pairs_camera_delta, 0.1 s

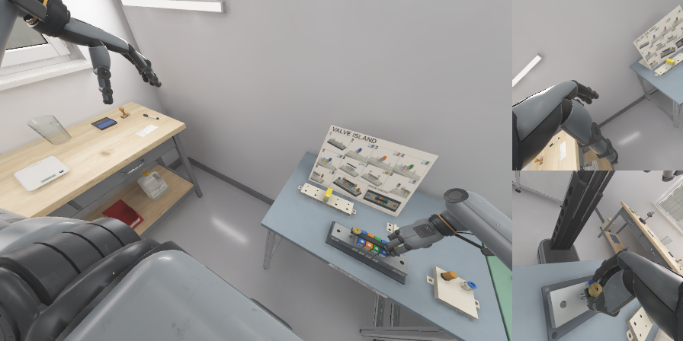R 488 271 585, 0 67 74, -99 12 -11, 31, tips 16 23 123, 26 71 125, 6 70 124, -13 40 65. L -295 -196 408, 0 68 74, -51 63 -58, 96, tips 17 13 122, 29 -106 123, 6 -107 125, -18 -107 121. Base. Camera 720, 0 -68 -73

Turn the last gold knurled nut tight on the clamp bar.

R: position x=+0 y=-1 z=+0 rotation rx=-0.5 ry=-19.6 rz=-22.7 grip=-10 thumb thumb_x=+0 thumb_y=+6 thumb_z=+1 index index_x=-1 index_y=-6 index_z=-1 middle middle_x=+0 middle_y=-4 middle_z=+0 ring ring_x=+0 ring_y=+0 ring_z=+2 | L: position x=-1 y=+0 z=+0 rotation rx=+0.0 ry=+0.1 rz=+0.0 | base forward=+0 left=+0 turn_left=+0.0
